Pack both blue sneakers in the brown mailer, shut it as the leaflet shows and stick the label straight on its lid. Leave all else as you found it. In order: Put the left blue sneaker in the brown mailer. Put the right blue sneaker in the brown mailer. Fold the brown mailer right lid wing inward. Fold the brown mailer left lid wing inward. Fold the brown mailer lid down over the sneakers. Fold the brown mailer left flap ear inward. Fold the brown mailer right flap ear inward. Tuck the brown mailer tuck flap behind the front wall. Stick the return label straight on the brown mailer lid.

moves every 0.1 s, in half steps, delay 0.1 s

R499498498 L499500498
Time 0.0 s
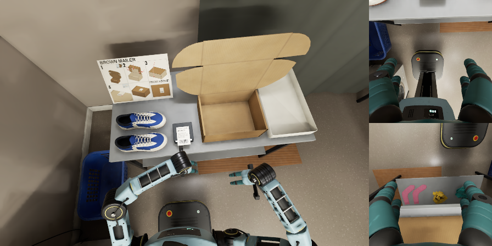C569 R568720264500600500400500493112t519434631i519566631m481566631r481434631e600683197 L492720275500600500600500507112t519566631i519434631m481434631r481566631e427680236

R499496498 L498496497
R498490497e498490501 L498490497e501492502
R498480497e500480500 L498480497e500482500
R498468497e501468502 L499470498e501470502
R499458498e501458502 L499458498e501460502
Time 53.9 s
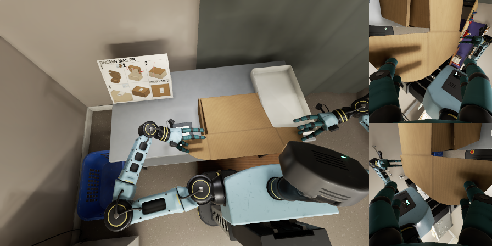C569 R629689315419553476557580484112t519434631i519566631m481566631r481433631e694654254 L505689301584553494553420528112t519566631i519434632m481434631r481566632e443657229

R506598478 L497596477501500502500
R504598479503500498500 L500598480504500502500
R498596481509500498500 L505598484507500502500i500499500r500501500
R486594483516500501500 L517596486515500503500
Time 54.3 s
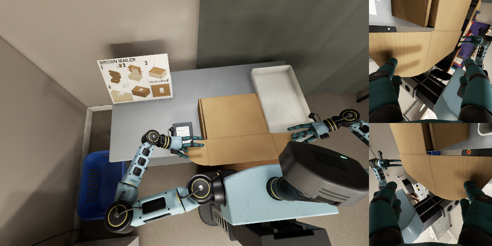C569 R630706311419553477557581485112t519434631i519566631m481566631r481433631e694654254 L504706297585553495552419527112t519566631i519435631m481434631r481565631e444658228

R474590482523500500500 L530592489522498506500
R458584482528500501500 L544584491529498505500
R444574477534500501500 L558574490533500507500
R432562472538500503500 L571560488538500506500
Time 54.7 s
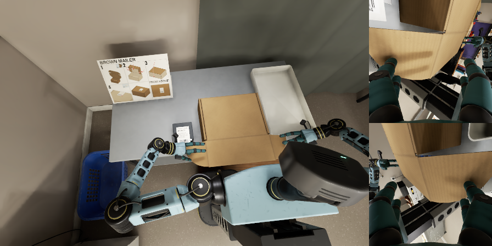C569 R626722309418555482557582494112t519434631i519566631m481566631r481433631e695655256 L509722296584555501554418518112t519566631i519434631m481434631r481566631e443658230

R424546468541502504500i500500501 L582546485539500505500
R424528468535502503500 L582528485536498505500i500501500
R432512472528502503500e500506497 L573512486528498503500
R447500481e500508503 L556500494517498502500
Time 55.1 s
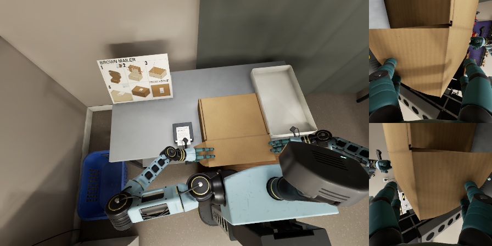C569 R614731304417556494555583512112t519434631i519567631m481566631r481433631e695656256 L521731294582556512556417500112t519566631i519433631m481434631r481566631e442659233

R461496489 L540494499
R478496494503500500500 Lm500501500
L511496501502500499500
Ri500498500
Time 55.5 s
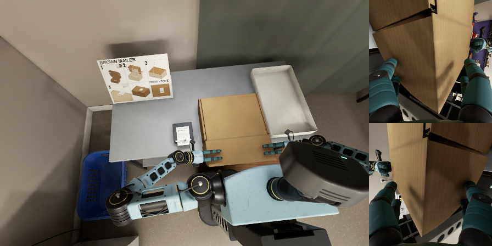C569 R607731302417555499554582517112t519434631i519567631m481567631r481433631e695657257 L529731293581556517557418495112t519566631i519433631m481433631r481566631e442659236

Rm500498501
Lm500502501
hold
Li500501501
R498500501
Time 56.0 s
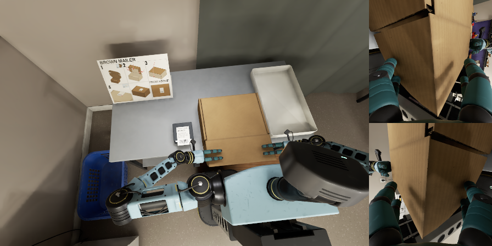C569 R606731302417555499554582518112t519434631i519566631m481566631r481433631e695656257 L529731294582555517557418494112t519566631i519433631m481434631r481566631e442660236

R498500504 L500502503i500501500
R498502504
R500502503
Ri500499501
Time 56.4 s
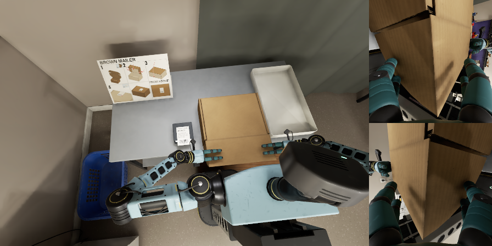C569 R606731302417555499554582518112t519434631i519566631m481566631r481433631e695657258 L529731294582555517557418494112t519566631i519434631m481434631r481566631e441660237

hold
Ri500500501m500499500
Ri500501500
R498502501 L500504500
R499510506 L499512506
R499518511 L499520511
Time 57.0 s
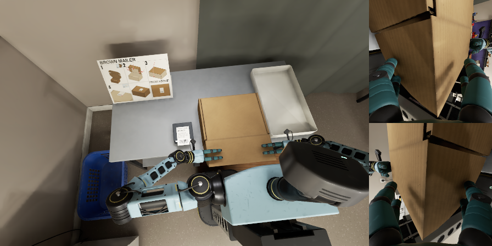C569 R606732303417555499554582518112t519434631i519567631m481566631r481433631e695657258 L529731294582555517557418494112t519566631i519434631m481434631r481566631e441660237

R498524514 L497524515
R498524517 L497524515m500501500
R498524517 L497526515
R500522513 L497522512
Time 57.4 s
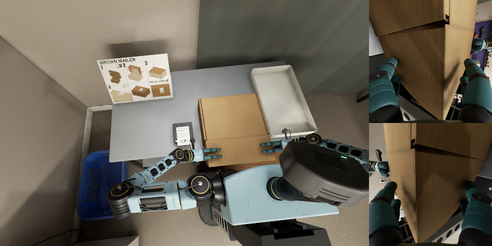C569 R606735305417555499554582518112t519434631i519567631m481565631r481433631e695659262 L529735297582555517557418494112t519566631i519434631m481434631r481566631e441662241

R501514507
R498506501m500501500r500501500 L500506503r500499500
R496502501r500503501 L504502502
R490502500r500504501 L508502501t500499500r500496501
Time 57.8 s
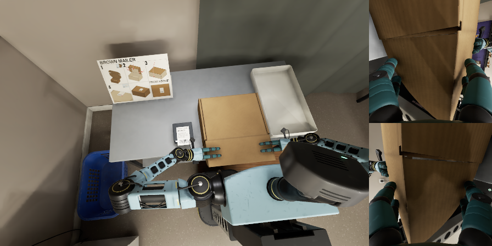C569 R606738307417555499554582518112t519433631i519567631m481566631r481431630e695660266 L529737298582555517556418494112t519567631i519434631m481435631r481569630e441663244

R487502500i500499500r500505501 L512502503r500496502
R486502498m500499500r500505502 L514502502m500500501r500495502
R486502498r500506502 L514502502t500498500m500501500
R483502498t500502501i500497501m500497501 L514502502i500501501m500502501r500494503
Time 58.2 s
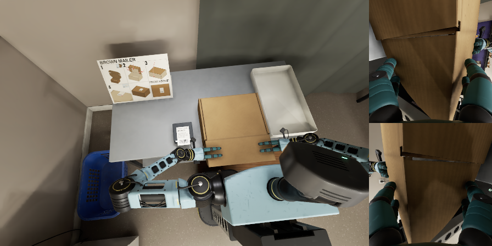C569 R604738307417555499554582518112t519433631i519568630m481568630r481432630e695660266 L530738298582555517557418494112t519567631i519433630m481432630r481568630e441663245

R483500498i500496501r500506502 L516500501
R488502497r500507503 L513502500i500503502r500494502
R500502500i500493503m500494503 L500502500i500505502m500506502r500493502
R514502502i500492503m500492503r500507503 L486504498i500507503m500507503
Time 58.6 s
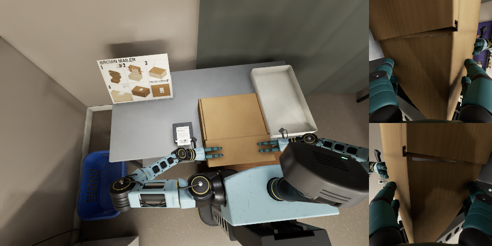C569 R603737306417556499555582518112t519433631i519571629m481571629r481432630e695661267 L531737298581556517558418494112t519566631i519429629m481430629r481568630e441663246

R524502502i500491503m500492503 L476504496i500507503m500508503
R527502502i500493503m500493503r500508504 L474502495i500506503r500492503
Rt500503501i500498501m500498501r500509504 L480500498t500498501i500502501m500502501r500491503
R510500500i500502500m500502500 Li500499499m500498499
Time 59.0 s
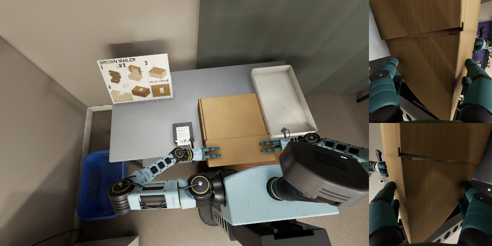C569 R607738307417555499554582518112t519433631i519563632m481563632r481432630e695660265 L528738298582555517557418494112t519567630i519436632m481437632r481569630e441663244

R504498499i500503499m500503499r500510503 L496496498i500498499r500490504
R503496500i500503499r500510503 L497494500t500498501i500498499
R503494500r500510503 L499492498
R502492499 L500492500m500499500r500491503
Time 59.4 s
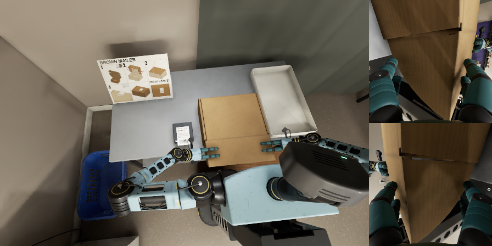C569 R607737307417555499554582518112t519435631i519565631m481565632r481434631e695660265 L527737298582555517557418494112t519565631i519435631m481435631r481566631e441662242

R502490499t500500499 L502492499t500501500
R500490497t500499500r500507502 L502490499r500494502
R499490498 L500490497
R499492498t500499500r500503501 L499492498r500497501
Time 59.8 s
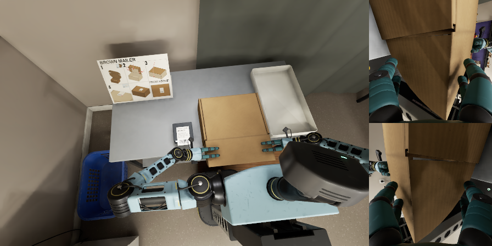C569 R608736307417555499554582518112t519435631i519566631m481566631r481438633e695659263 L527736298582555517557418494112t519566631i519434631m481434631r481562633e441662241

Rr500501500 Lr500499500
R499500498r500499500 L502500499r500502499
R496508498r500495499 L507508499r500505498
R493516498r500494498 L508516501r500506498
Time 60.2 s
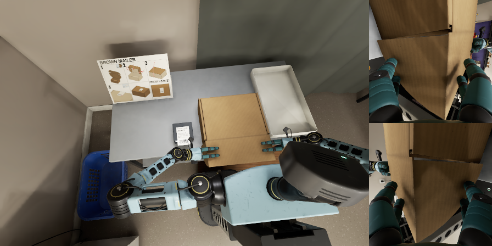C569 R607735307417555499554582518112t519434631i519566631m481566631r481440633e695659263 L527735298582555517557418494112t519566631i519434631m481433631r481561633e441661241

R494524499 L506524501
R497524500 L501524502
R500518500
hold
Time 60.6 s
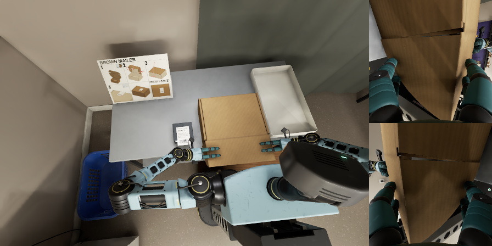C569 R607738307416555498554582518112t519432630i519566631m481566631r481430629e695660266 L528738298582555517556418494112t519568631i519434631m481433631r481570629e441663244

Rr500505502 L502506499r500495502
Rt500504502r500507503 Lt500496501r500493503
Rt500505502r500508504 Lm500501500r500492503
Rt500506502r500509504 Lt500495502r500491504
R504498499t500507502m500500499r500511504 L496498498t500494502r500490504
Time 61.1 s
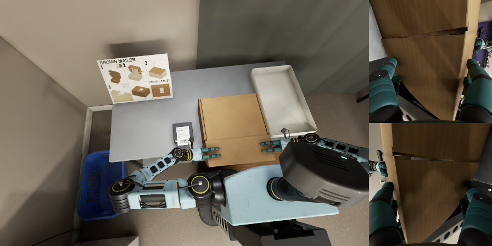C569 R607739307416555498553583518112t519430630i519566631m481566631r481428629e695660266 L528739298582554517556417494112t519569630i519434631m481433631r481571629e441663244

R511490501r500511504 L489492499r500489504
R517484502t500507503r500512505 L483484498t500494502r500489504
R521480501m500500501r500511504 L479480496t500495502r500489504e504490466
R516478495t500504502m500500501r500510504 L485478491e506490462
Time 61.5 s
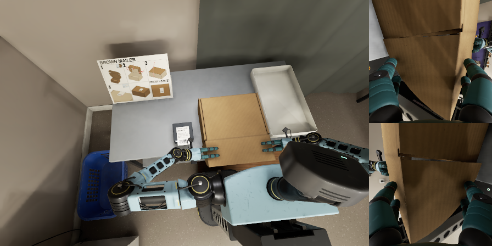C569 R609737307417555499554582518112t519436632i519567631m481566630r481434631e695659264 L526737298582555517556418495112t519564631i519434631m481434631r481566631e441662242

R507476487t499500500r500507502 L496476485t500501500e506494462
R500476480t500497499r500503501 L505476481t500503499r500498501
R492476476t500496498r500500499 L512476480t500503499r500505498
R484482479t500497499r500494498 L521482484r500506498
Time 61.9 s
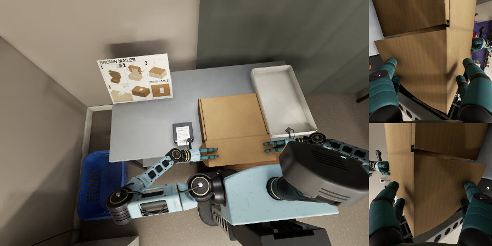C569 R610733305417556499555582518112t518436632i519567631m481567631r481441634e695657259 L525733296581555517557418494112t519565631i519434631m481434631r481559633e442661236

R476488486m500498500r500493497 L527490492r500506498
R478494492r500494498 L523496497m500500501
hold
hold
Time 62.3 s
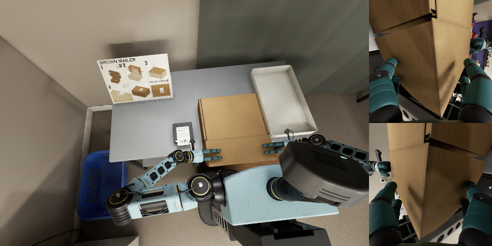C569 R607731303417556499555582518112t518434631i519567631m481566631r481435631e695656258 L529731294582555517557418494112t519566631i519434631m481433631r481565631e442660236

hold
R499500498i500499500m500499501 Lm500501500
hold
R498504501 L500502500m500502500
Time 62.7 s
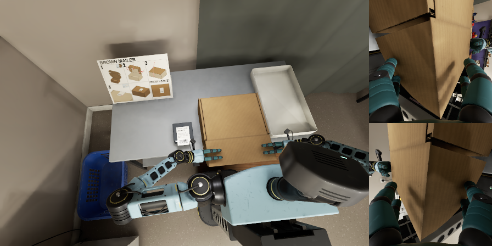C569 R606731303417555499554582518112t518434631i519567631m481566631r481434631e695656258 L529731294582555517557418494112t519566631i519434631m481433631r481566631e442660236

R499512506 L501510504
R497520510 L500518510
R497524512 L498524514
R498526514m500499500 L498526514
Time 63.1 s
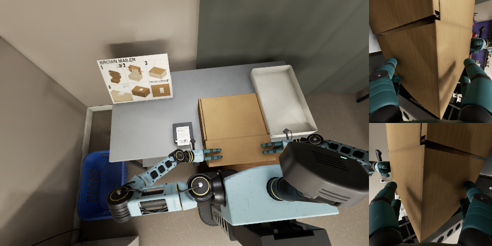C569 R606733304417555499554582518112t518434631i519566631m481566631r481434631e695657260 L529733295582555517557418494112t519566631i519434631m481435631r481566631e441661238

R498526514 L497526515
R498522514 L497522512
R499514508 L498514507
L500508503m500499500
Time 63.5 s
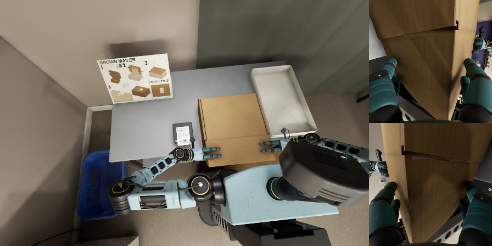C569 R606737307417555498554582518112t518434631i519566631m481565631r481432630e695660265 L529737298582555517556418494112t519566631i519434631m481435631r481568631e441663243

R494504499 L506504501r500497501
R492502499r500504502 L508502501
R487502500r500505502 L511502501r500495502
R486502498t501502500m500500501 L514502502
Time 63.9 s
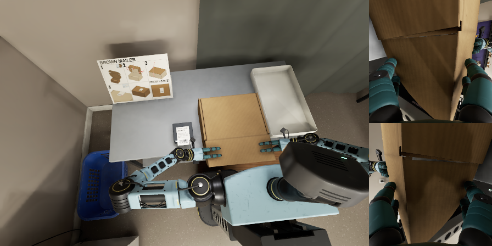C569 R605738307417555499554582518112t518433631i519566631m481566631r481431630e695660267 L529738298582555517556418494112t519567631i519433631m481433631r481569630e441663245

R486502498m500500501r500506503 L516502501m500502501r500494502
R485502497r500506503 L516500501m500502501r500494502
R482502496t500502501i500498502m500497501r500507503 L517502502i500503501m500504501r500494502
R488502497i500496502m500495501 L511502501t499498501i500505502m500505502r500494502
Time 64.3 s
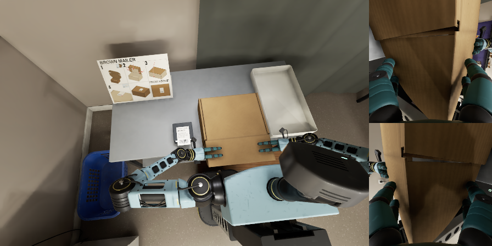C569 R604738307417556499555582518112t519434630i519569629m481570630r481431630e695660267 L531738298581556517557418494112t519567631i519430629m481430630r481568630e441663246

R499502498i500494503m500493502r500508503 L500502500m500507503r500493503
R513504500i500492503m500491503 L486502498i500508503m500508503
R524504502i500492504r500508503 L478502497t500498501i500508503m500508503r500492503
R527502502t500502501i500492503m500492503r500509503 L474502495i500507503m500507503
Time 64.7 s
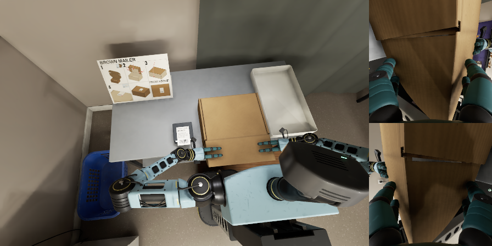C569 R604738307417556499555582518112t519433630i519568630m481568630r481431630e695660267 L530738298581556517557418495112t518567631i519433630m481433631r481569630e441663245

R521500501i500496502m500496502r500510503 L480502498i500502501m500503501r500491503
Ri500501499m500501500r500510503 L489500499t500497501i500498499m500498499r500490503
R506498501t499503501m500503499r500510503 L494498499i500497499r500490504
R503496500i500503499m500503499 L497494500m500497499r500490504
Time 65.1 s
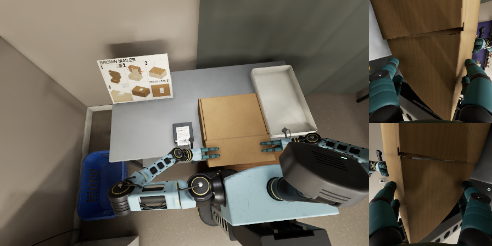C569 R607738307417555499554582518112t519434631i519564632m481563632r481432630e695659265 L527738298582555517556418494112t518566631i519436632m481436632r481568630e441663243

R500494500t499502501i500502499r500510503 L499492498r500490504
R500492500r500510503 L500492500t501498501
R500492500 L500492500t501500500
R500490497t501499500r500507503 L500492500t500502499
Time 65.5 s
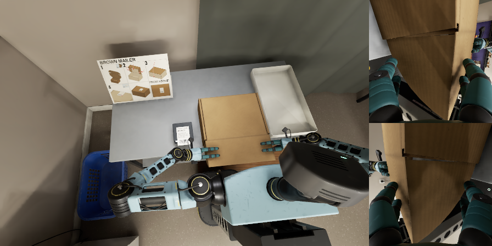C569 R607736307417555499554582518112t518436632i519566631m481565631r481436631e695659264 L527736298582555517557418494112t519564632i519434631m481434631r481564632e441662242

R500490497t501498499 L500490497
R500492497r500503502 L500492497r500496501
L500494497r500498500
R499500498r500499500 L502500499r500500499
